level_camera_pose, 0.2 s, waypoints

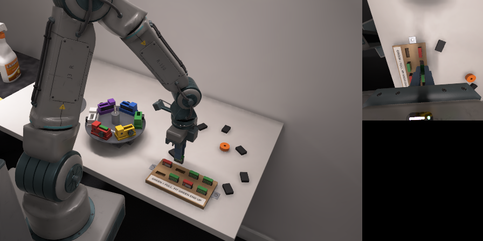R 51 678 717, 0 100 1, 47 -1 89, 9. Camera 759, 5 61 79, 100 -8 0
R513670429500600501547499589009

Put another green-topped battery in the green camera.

R505661438502600501561498579000
